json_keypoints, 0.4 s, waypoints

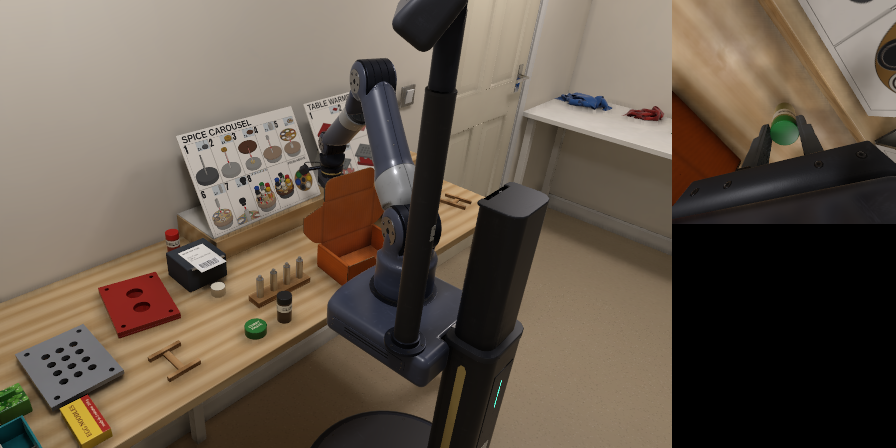R 493 -199 73, -1 0 -100, 91 -41 -1, 37. Base. Camera -522 916 902, 57 -65 -50, -73 -68 5
{"arm": {"points": [494.4, -198.8, 193.4, 467.6, -187.5, 73.6, 519.2, -210.8, 73.2]}, "base": [0.0, 0.0, 0.000]}

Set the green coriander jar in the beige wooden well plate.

{"arm": {"points": [491.4, -228.9, 243.5, 470.8, -218.0, 123.7, 509.4, -240.3, 123.3]}}
